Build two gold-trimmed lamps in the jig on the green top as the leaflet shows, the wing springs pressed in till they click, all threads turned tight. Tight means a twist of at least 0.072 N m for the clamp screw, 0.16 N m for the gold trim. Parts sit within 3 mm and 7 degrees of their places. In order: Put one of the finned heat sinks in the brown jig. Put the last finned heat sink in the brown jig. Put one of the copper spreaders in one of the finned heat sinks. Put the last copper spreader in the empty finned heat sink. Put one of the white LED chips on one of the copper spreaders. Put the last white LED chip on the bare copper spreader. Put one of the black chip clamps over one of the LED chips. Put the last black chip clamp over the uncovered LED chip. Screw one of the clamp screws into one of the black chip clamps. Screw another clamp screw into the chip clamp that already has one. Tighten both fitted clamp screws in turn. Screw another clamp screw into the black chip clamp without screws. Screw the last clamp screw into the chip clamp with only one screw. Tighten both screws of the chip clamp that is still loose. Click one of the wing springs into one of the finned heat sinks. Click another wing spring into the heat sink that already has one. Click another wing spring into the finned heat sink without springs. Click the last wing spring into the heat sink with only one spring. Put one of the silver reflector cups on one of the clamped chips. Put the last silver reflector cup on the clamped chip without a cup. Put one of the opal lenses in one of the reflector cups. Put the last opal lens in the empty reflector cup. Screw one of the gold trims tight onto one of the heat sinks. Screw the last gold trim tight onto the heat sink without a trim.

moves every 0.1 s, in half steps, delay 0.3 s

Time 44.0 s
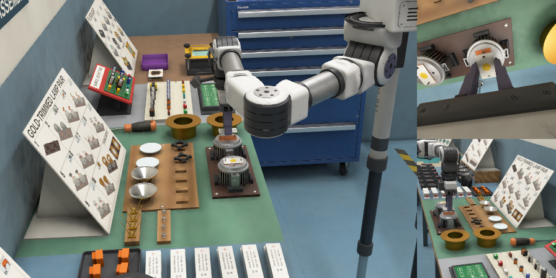C526 R510666601501600501494499600029e528614512

R500512500
R500510500
hold
R500502500
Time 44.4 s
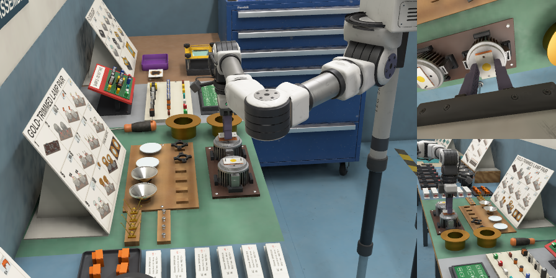C526 R510669601501600501494499600029e528615512

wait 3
R500504500500500500510
R500504500500500500508
hold
hold
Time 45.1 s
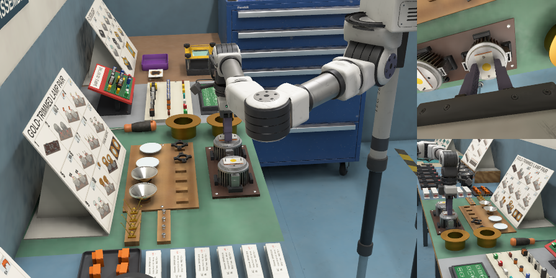C526 R510670601501600501494499600029e528615512

hold
hold
R493478503
R482462508500502500500
R451474522
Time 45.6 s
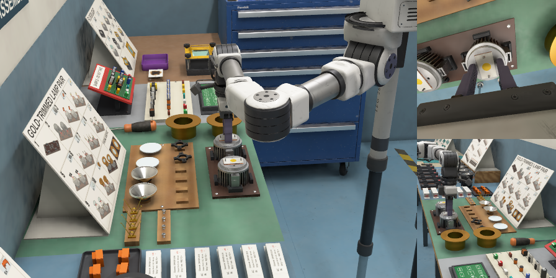C526 R510670601501600500494500600037e528615512

R418502538500502500529
R403520547500502500500
R403528547
R407532543501502502500
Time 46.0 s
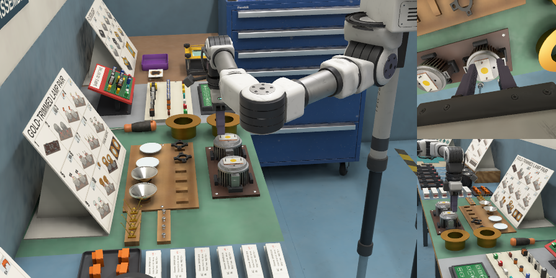C526 R500666606501600500495500600037e523612518

R415536540501504502500e470522557
R435532531
R458526518501502502500
R480514509
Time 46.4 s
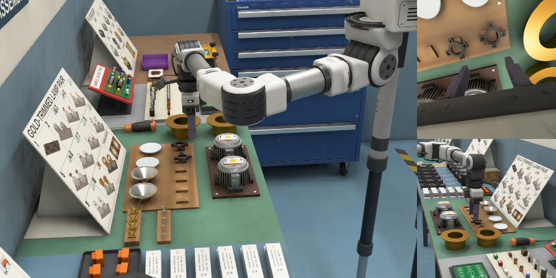C526 R479673616501600500498500600066e515615531

R493506503
hold
hold
hold
